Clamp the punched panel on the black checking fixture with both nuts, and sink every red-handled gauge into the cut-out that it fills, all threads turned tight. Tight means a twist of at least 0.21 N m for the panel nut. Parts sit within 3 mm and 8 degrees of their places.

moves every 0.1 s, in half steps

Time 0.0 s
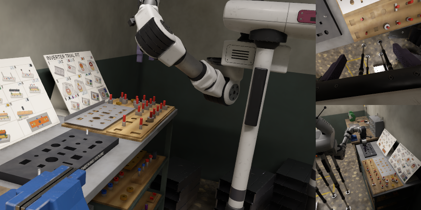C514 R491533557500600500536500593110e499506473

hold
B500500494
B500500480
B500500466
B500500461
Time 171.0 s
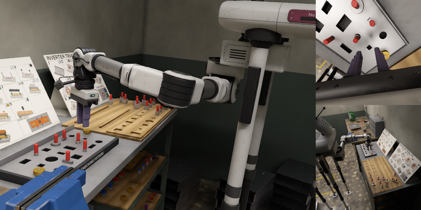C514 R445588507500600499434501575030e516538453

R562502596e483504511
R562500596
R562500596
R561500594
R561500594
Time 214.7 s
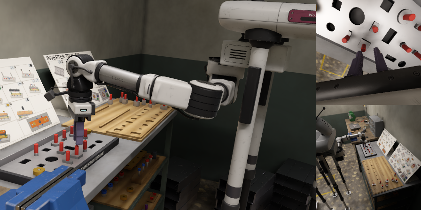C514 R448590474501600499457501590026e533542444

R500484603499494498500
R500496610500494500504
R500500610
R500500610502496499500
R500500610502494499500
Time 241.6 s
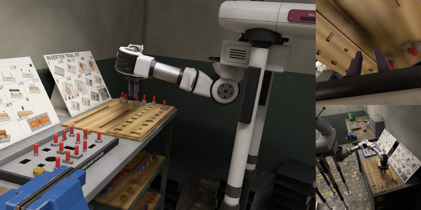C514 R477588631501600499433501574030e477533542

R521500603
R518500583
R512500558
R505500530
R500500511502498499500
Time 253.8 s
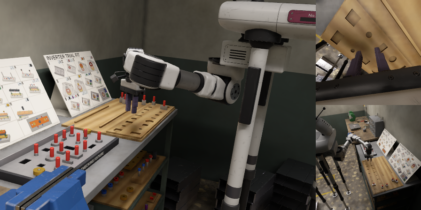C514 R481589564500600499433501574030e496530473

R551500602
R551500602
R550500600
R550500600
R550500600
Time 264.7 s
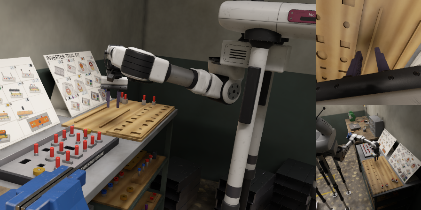C514 R460588572501600500402501482030e486528489

R508498608501520502500
R507498611501520502500
R507498609502522499500
R508500607502522499500
R508500607501522502500
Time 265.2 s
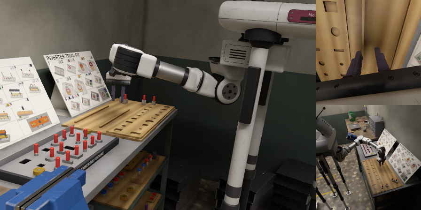C514 R461588601501600500400501502030e478529515

R508500608501520502500
R509500610503520501500
R508500608503522501500
R508500607501522502500
R508500608500520500500
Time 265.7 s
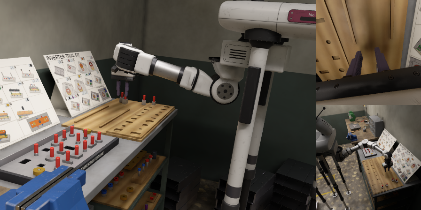C514 R463588632500600500403500523030e478531543

R508498607500520500500
R506498601503520501500
R504500582503516501500
R503500557501512502500
R500500528
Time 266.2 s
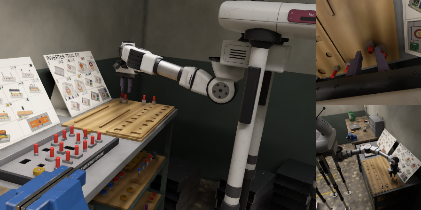C514 R465588656501600500407501538030e485533568

hold
hold
hold
hold
R501522502
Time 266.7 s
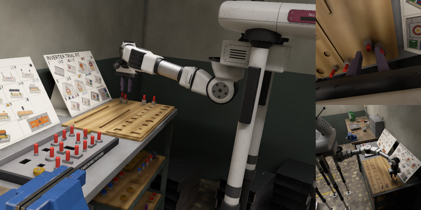C514 R465588657500600500408500538030e486533569

R499544503
R499552503
R501542502
R500522500
R500508500
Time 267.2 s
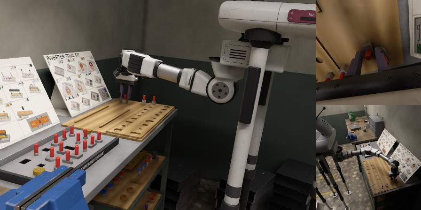C514 R465598657500600500408500538030e485538569

hold
R500500500502500499470
hold
R500500500500500500500
hold
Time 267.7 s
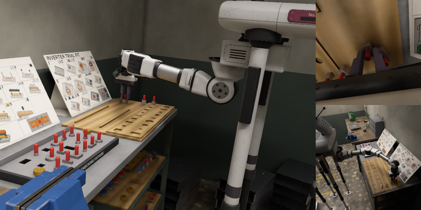C514 R465598657500600501408500538016e485538569

hold
hold
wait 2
R500468500
R499436496
R495418476
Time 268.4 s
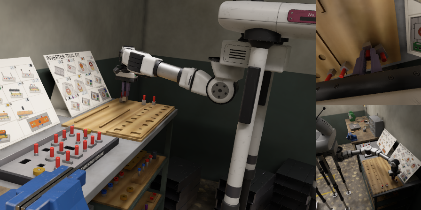C514 R465594657500600501408500538011e485535569

R488426449
R479452420
R473482399
R469496390
R471500389
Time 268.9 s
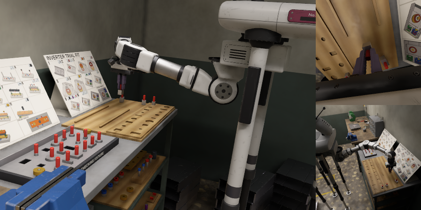C514 R459581636500600501408499538011e479528547

R471500389
R471500389e490506394
R470500387
R471502389
R471500389
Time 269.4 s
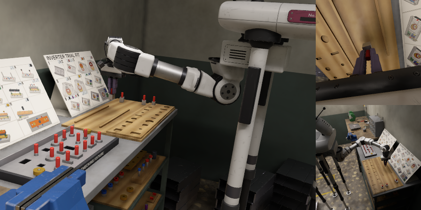C514 R452582606500600501408500538011e477529519

R471500389
R471500389
R472500391
R472500391498498501500
R469500390
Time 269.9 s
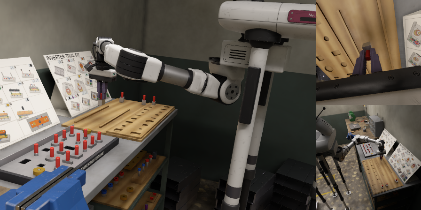C514 R445582577500600501407500538011e483529495

R471500389
R472498391
R472498391
R472500391
R471500389
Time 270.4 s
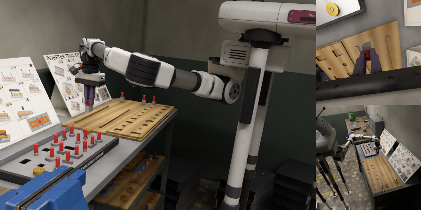C514 R438582550500600500407500538011e493531477

R469498390
R469498390
R472500391
R472500391
R471500389
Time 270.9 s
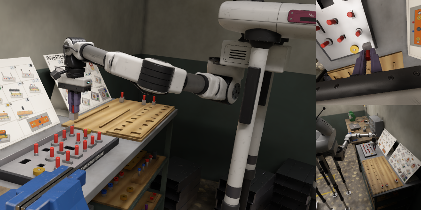C514 R430582518500600501407500538011e502533465

R471500389
R471500389
R472498391
R472498391
R470500391
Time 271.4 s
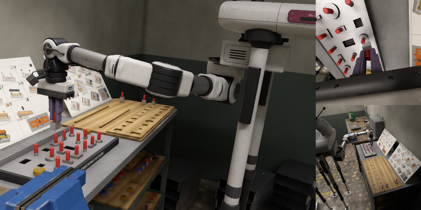C514 R423582489501600501407500538011e508534460

R469500390
R471500389
R472502391
R474518401
R478534416
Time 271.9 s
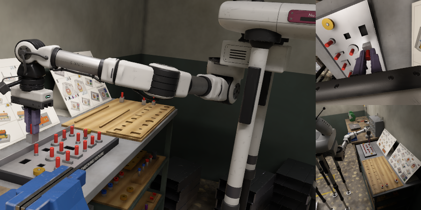C514 R416583460501600501407500538011e505535462

R485546450
R493546483
R498530501497500499500
hold
hold
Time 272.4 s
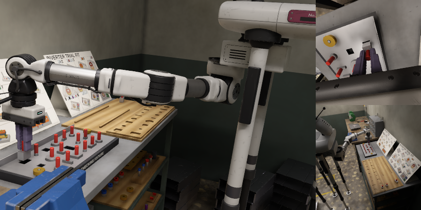C514 R415592453502600500407502538011e503540463

hold
hold
R502500499499500503500
R504502499
R504504499
R500508500
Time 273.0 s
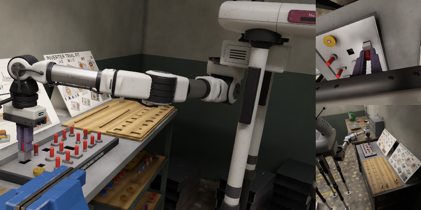C514 R415593453500600499407501538011e504540462

R500512500
R500512500
R500510500
R500510500
R500512500
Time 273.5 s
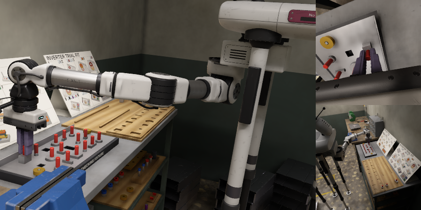C514 R415596453500600499407501538011e504541461

R499514498
R499510498
R499512498
R500510500
hold
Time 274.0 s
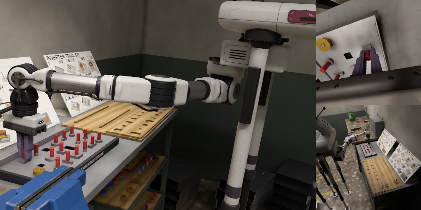C514 R415599453501600499407501538011e505543461

hold
R499504498500500500515
hold
hold
hold
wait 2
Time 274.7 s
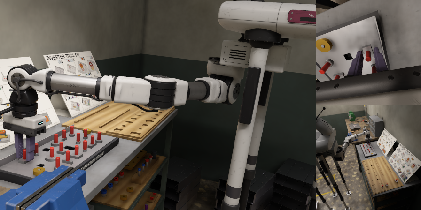C514 R415599453501600499407501538026e504543461

hold
hold
R501468502
R503440507
R510442541500502500500
R518466579500504500500
